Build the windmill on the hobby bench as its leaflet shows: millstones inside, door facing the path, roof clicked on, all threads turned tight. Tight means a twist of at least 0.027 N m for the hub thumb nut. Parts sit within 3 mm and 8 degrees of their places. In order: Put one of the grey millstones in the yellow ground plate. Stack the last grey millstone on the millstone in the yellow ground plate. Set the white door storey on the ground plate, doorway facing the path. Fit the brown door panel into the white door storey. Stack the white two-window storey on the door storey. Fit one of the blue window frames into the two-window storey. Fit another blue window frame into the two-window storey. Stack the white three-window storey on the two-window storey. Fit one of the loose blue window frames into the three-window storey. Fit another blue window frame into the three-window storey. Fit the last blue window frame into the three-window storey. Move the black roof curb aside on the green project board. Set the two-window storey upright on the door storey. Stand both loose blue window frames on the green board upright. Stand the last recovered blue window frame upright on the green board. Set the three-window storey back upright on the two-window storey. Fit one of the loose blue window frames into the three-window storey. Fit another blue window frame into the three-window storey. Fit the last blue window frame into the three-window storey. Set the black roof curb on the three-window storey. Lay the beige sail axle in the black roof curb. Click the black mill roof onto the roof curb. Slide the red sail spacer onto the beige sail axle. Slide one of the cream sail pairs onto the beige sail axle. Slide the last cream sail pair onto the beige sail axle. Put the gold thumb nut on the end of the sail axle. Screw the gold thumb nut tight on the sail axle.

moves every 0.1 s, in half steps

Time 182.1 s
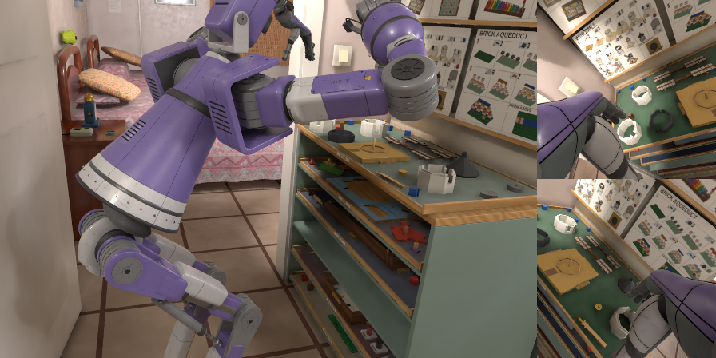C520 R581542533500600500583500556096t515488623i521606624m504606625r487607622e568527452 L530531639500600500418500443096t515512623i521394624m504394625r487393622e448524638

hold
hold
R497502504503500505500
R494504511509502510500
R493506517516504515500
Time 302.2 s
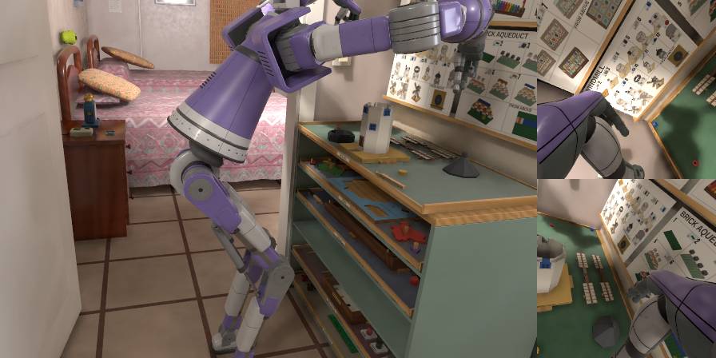C520 R635538555500600500547500588096t515490624i523605625m507605626r490540566e575501481 L575508679494592539406508467030t515487625i515428625m506456574r490460566e506493702

L524506526539450482500t500490500e548468480
L529516521538452478500t500497500i500501500e539448470
L534528516535456473500t501497499i501507499m500500499e537432460
L538542514532456467500t500499500i500501500m500500499e547428447
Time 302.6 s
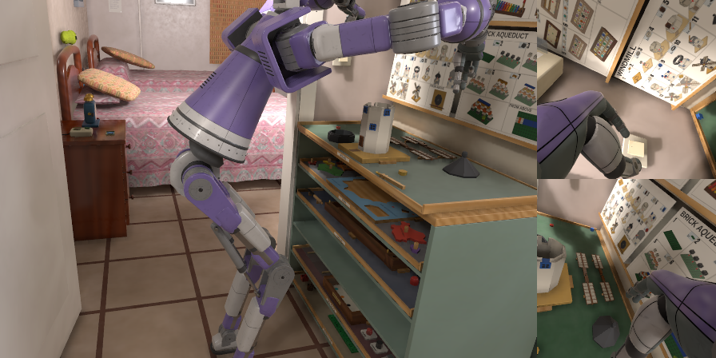C520 R635538555500600500547500588096t515490624i523605625m507605626r490540566e575501481 L580510684490580558425532442020t515479624i515432625m506456574r490460566e514483696

L542556513527458462500t500495500m500500501e564442442
L546566514519462459500m500500501e577464442
L552578517510464453500t500498500i500502500e583492451
L555590521502466452500t501495499i501507499m500500498r500500499e585524463
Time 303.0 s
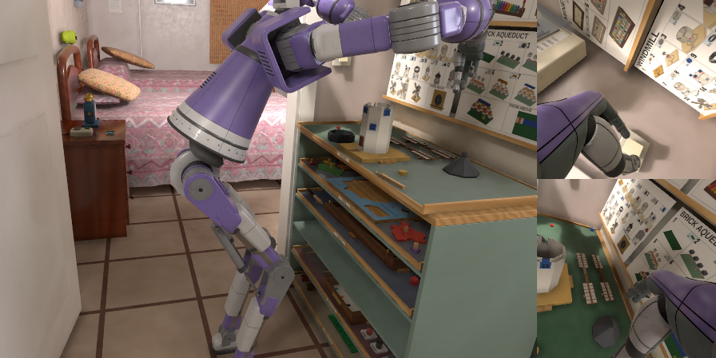C520 R635538555500600500547500588096t515490624i523605625m507605626r490540566e575501481 L590523688494574567457559431016t515475624i515433625m506457575r490460566e529475684

L558596528494470452500t500499500i499500500m500500499r500500501e576552482
L556594532489474456500e560566496
L552594539484478459500i499496500m500500501r500500501e544572505
L554594543482480463500i500498500e536572506
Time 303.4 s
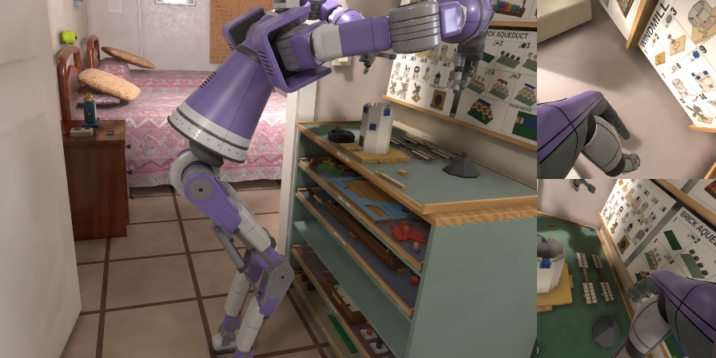C520 R635538555500600500547500588096t515490624i523605625m507605626r490540566e575501481 L602543694505579562492562422014t515474624i515433625m506456574r490460566e542487682

L555592550479482466500e525568508
L552590553479484468500e519568509
L549586559478490472500
Re500498500 L549584561477496478500e499570518
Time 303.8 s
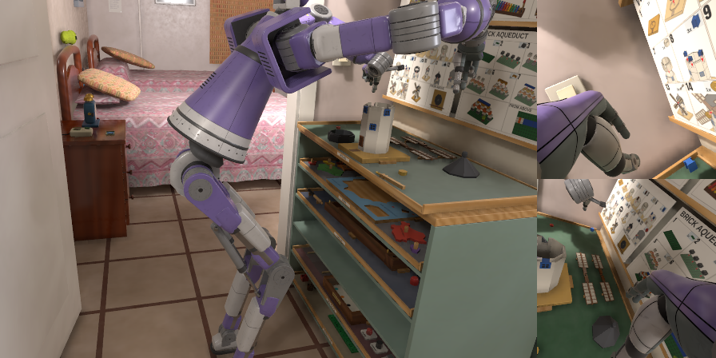C520 R635538555500600500547500588096t515490624i523605625m507605626r490540566e575501481 L614562704516585551515549414015t515474624i515433625m506456574r490460566e547502683

L548584567477502482500e492576521
L547582569478506484500e493574515
L545582572482508487500
L543578570484508489500
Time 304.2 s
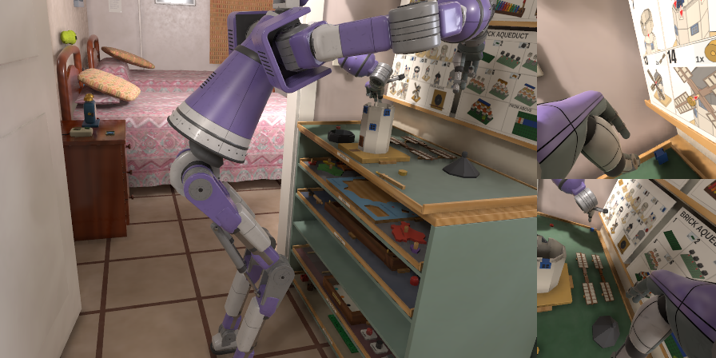C520 R635538555500600500547500588096t515490624i523605625m507605626r490540566e575501481 L624580718526589537518533407015t515474624i515433625m506456574r490460566e547517685

L537574559489506492500
L531564544495504493500
L518538523
L507512509498502498500
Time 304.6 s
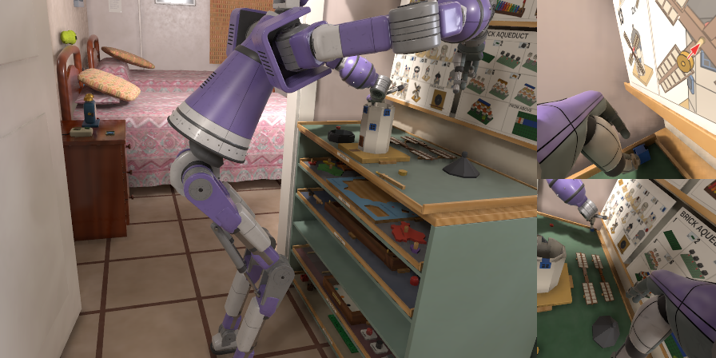C520 R635538555500600500547500588096t515490624i523605625m507605626r490540566e575501481 L630594727530590532517528405015t515474624i515433625m506456574r490460566e551528680

L502498502
hold
hold
L507516505t500499500
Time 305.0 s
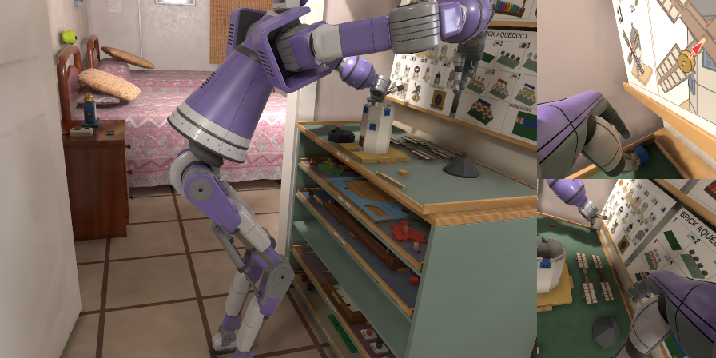C520 R635538555500600500547500588096t515490624i523605625m507605626r490540566e575501481 L631594727531590531516527405015t515474624i515433625m506456574r490460566e551528681

L513530510
L514536511
L511530508
L505520505
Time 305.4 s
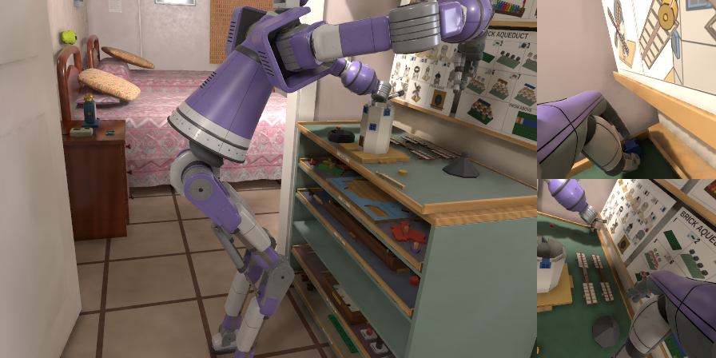C520 R635538555500600500547500588096t515490624i523605625m507605626r490540566e575501481 L633600729531590531516527405014t515473624i515433625m506456574r490460566e555535674

hold
hold
hold
Lt500495500i500504500
hold
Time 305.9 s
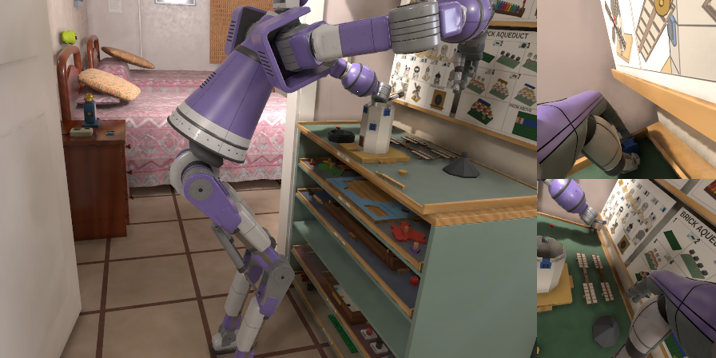C520 R635538555500600500547500588096t515490624i523605625m507605626r490540566e575501481 L633600730531590531516528405013t515473624i515433625m506456574r490460566e555536673

L500502500500500500500t500495500
Lt500496500i500505500
Lt500496500i500505500
Lt499496500i500506500
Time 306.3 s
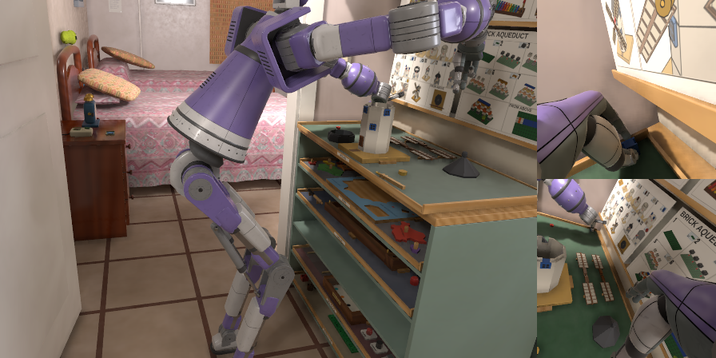C520 R635538555500600500547500588096t515490624i523605625m507605626r490540566e575501481 L633600730531590532516528405006t515467624i515435626m506457574r490460566e555536673

Lt500496500i501508499
Lt500496500i501509499
Lt500499499i501506498
Lt500494498i501510497m500500499r500500499
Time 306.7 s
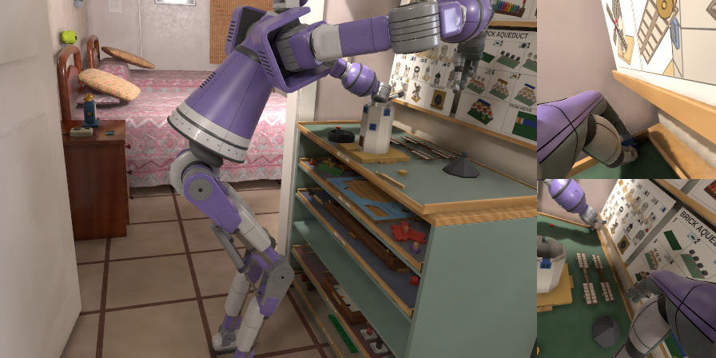C520 R635538555500600500547500588096t515490624i523605625m507605626r490540566e575501481 L633600730531590532516528405003t515465625i515437627m506457574r490460566e555536673

Lt501490496i502514495m500500497r500500497
hold
L499496494i502513496m500500497r500500497
L494480487m500500497r500500497
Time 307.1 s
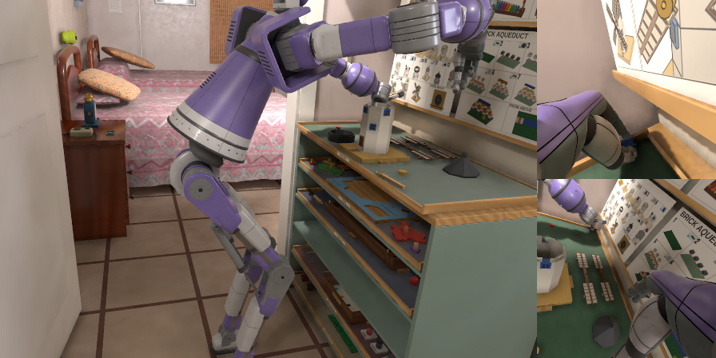C520 R635538555500600500547500588096t515490624i523605625m507605626r490540566e575501481 L633600730531590532516528405001t515464624i516439626m506456571r490460563e555535674

L490460474498500500500t501492498i501509498m500500497r500500497e482448538
L487444453496498499500t502493498i501508498m500500497r500500497
L488444435496496499500t502491497m500500497r500500497
L493448422494496499500t502489497i501509497m500500497
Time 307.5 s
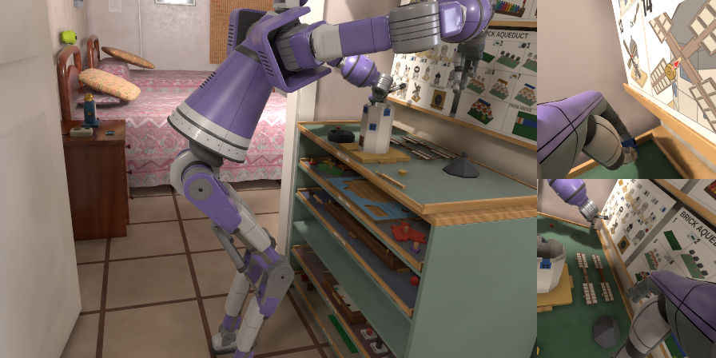C520 R635538555500600500547500588096t515490624i523605625m507605626r490540566e575501481 L631590721531590531518526405002t515465624i516439626m506456568r490460560e551524681

L497460422494498499500i501510497m500500497r500499498
L497472431494498499500m500500497r500499498
L498482449e507482495
L500492476498498502500m500499498r500499499
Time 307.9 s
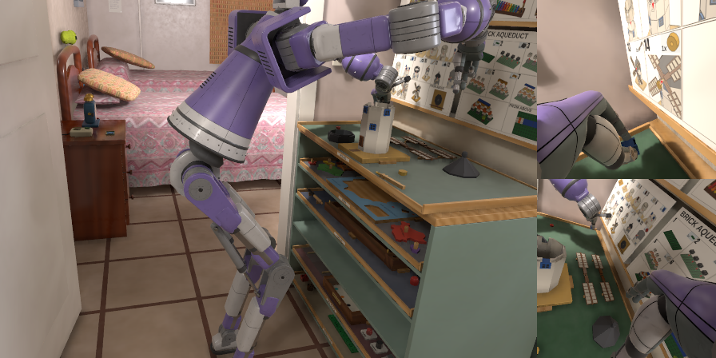C520 R635538555500600500547500588096t515490624i523605625m507605626r490540566e575501481 L630584707532591528519523405002t515465624i515439626m507456564r490459557e551519682

Lt501492498i501507498
L500502500t501495499i501504499m500500501
Lt501494498m500501502r500500502
Lm500501503
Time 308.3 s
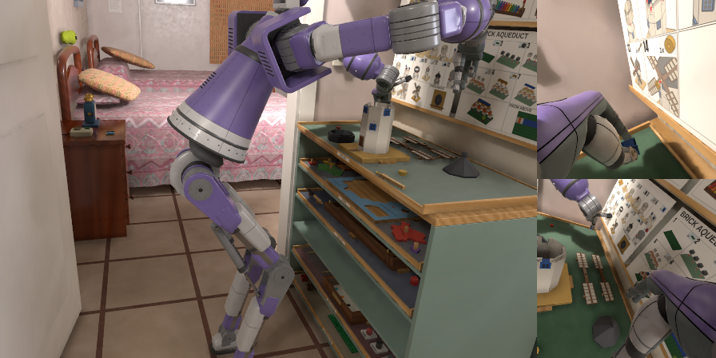C520 R635538555500600500547500588096t515490624i523605625m507605626r490540566e575501481 L630584706531591528520523405003t515465625i516439626m507456564r490458557e551519681

R500498500 L500498500m500500503r500500503
R500486500e506518501 L502486498e485528508
R498466502500500498500e512530504 L502464498500500498500e474552510
R500454500e513528508 L501450504i500506498e469556501
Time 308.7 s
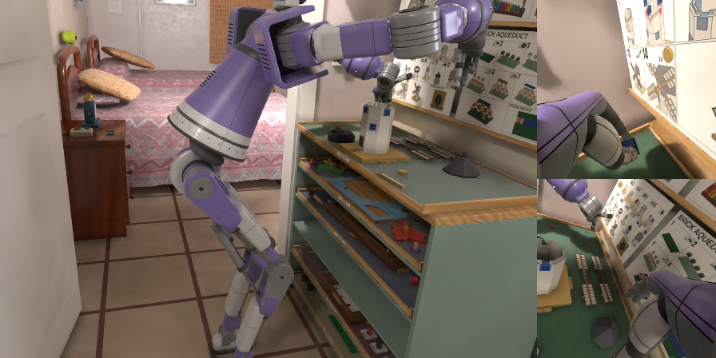C520 R635535555501600500547500588096t515490624i523605625m507605626r490540566e576504481 L630580705531591528519522404002t515465624i516438626m507456567r490458560e549524682

R500448500e515524517 L499446504500500498500t501493498i500507498e476552486
R500458498e513520520 L497460504t501492498i501508498m500500499r500500499e483546471
R500476500e509518520 L498478502t501491498i501509498m500500498r500500498e487542455
R502498500500500502500e507528519 L496504501502498502500t502490497i502510497m500500497r500499497e493548456
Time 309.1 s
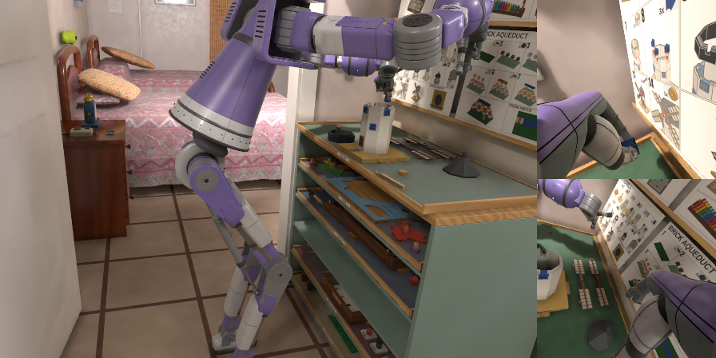C520 R635526555501600500547499588096t515490624i523605625m507605626r490540566e579508485 L631570706532591527519522404002t515465624i515439626m507456566r490458559e545533677

R502506500e506524513 L496514501t502489497i502511497e496536473
Lm500499498
R500494502 Lt501492498i501508498r500500499
Lt500495498i500505498
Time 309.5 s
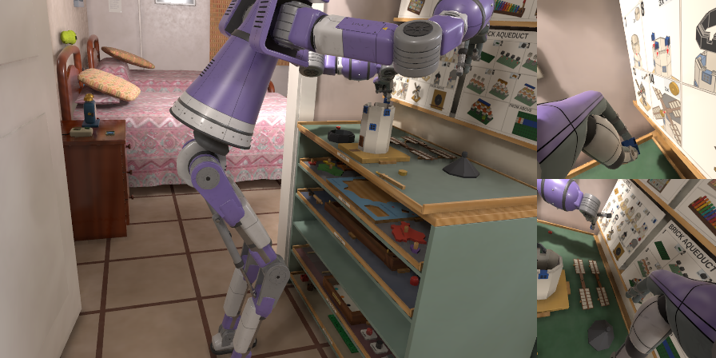C520 R635527555500600500547500588096t515490624i523605625m507605626r490540566e579511487 L630572706531591528520522405002t516465625i516439626m507455564r490457557e545537674

Lm500501502r500501501 B499499500
Lm500501503r500501503 B493495500
Lt501494498i501504499 B484488500
Lm500500502 B474481500
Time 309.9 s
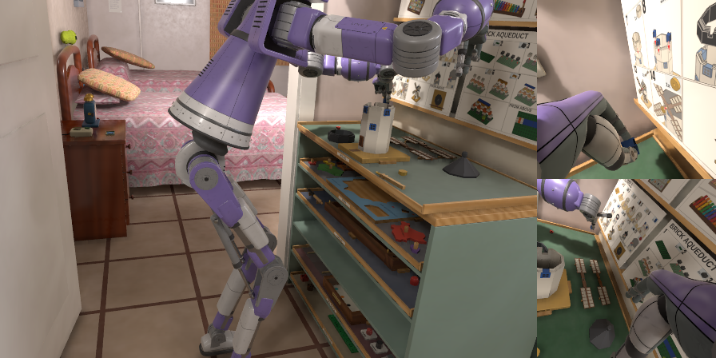C520 R635527554500600500547500588096t515490624i523605625m507605626r490540566e577511484 L629573705531591528520522405003t515465624i515439626m507456566r490458558e542537671

B465475499
B458470499
B453466499
B452465499
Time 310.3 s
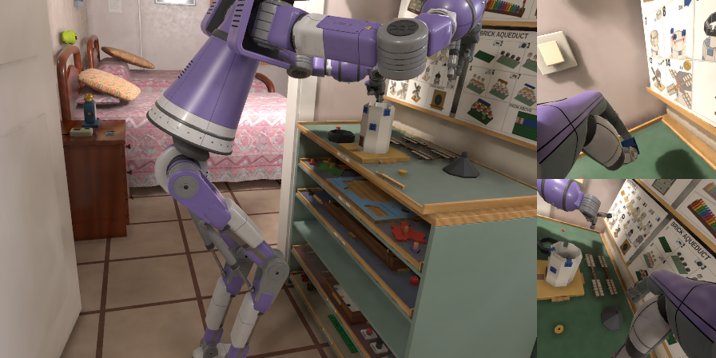C520 R621526536500600500547500588096t515490624i523605625m507605626r490540566e565511468 L616572687531591528520523405002t515465624i516438626m507456567r490458559e531537655

B452465499
B455468499
B461472500
B468477500
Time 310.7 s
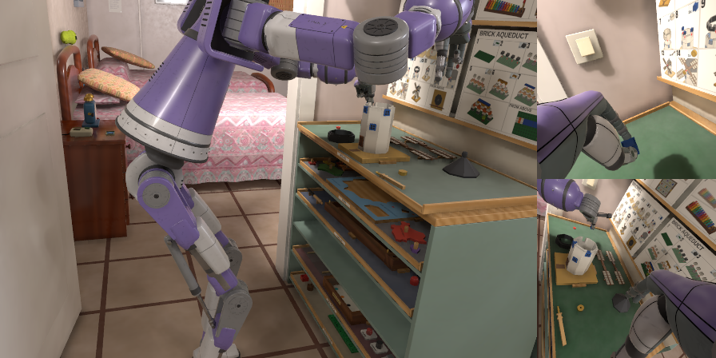C520 R608526519500600500548500588096t515490624i523605625m507605626r490540566e550511449 L603572670531591528519523405002t515465624i516438626m507456567r490458559e517537636

B478484500
B489492499
hold
hold
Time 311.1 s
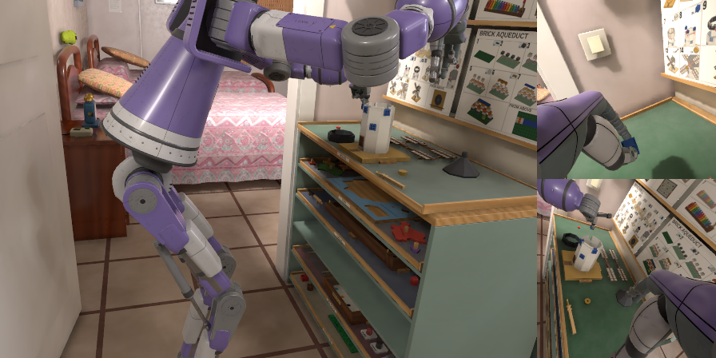C520 R602526511500600500548500588096t515490624i523605625m507605626r490540566e546511443 L597572662531591528519523405002t515465624i516438626m507456567r490458559e512537630

hold
hold
hold
hold
